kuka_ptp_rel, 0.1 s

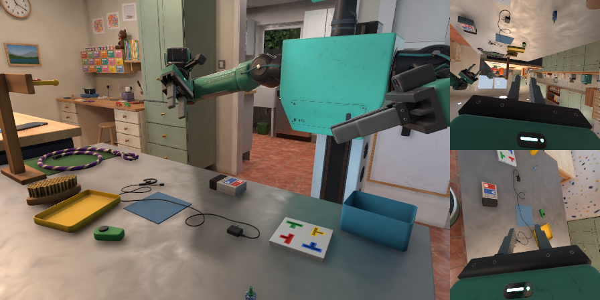R joints 13 75 2 133 -91 64 -62, 486 -302 210, 53 51 -68, 76 8 65, 42. L joints 44 45 -24 108 -86 66 -31, 625 184 239, 38 -83 -42, 92 38 8, 20. Torso joints 575. Camera 1002 281 318, -75 -59 -28, -62 78 1

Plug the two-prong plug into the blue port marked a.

R: PTP_REL {A1 6.71, A2 -4.86, A3 -6.28, A4 -0.43, A5 -3.17, A6 5.15, A7 -1.96}
L: PTP_REL {A1 -0.21, A2 -0.65, A3 0.22, A4 -0.91, A5 1.48, A6 0.53, A7 -4.11}
SET_torso({t1 1.5})
